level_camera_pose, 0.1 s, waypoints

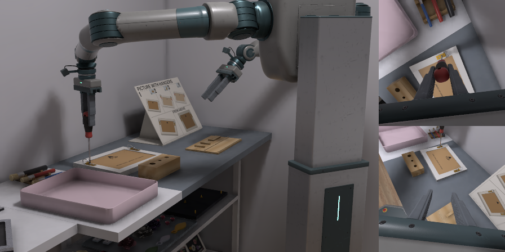R 80 336 2134, -64 71 -29, -41 1 91, 50. L -380 392 1879, 0 100 0, -65 0 76, 33. Base. Camera 580, 0 21 98, 100 0 0
R520584783436571471459501591050 L405598720500600500435500576033 B500500500

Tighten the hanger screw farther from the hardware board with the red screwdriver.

R520584784436571471459500591050 L405599719501600500511499599000
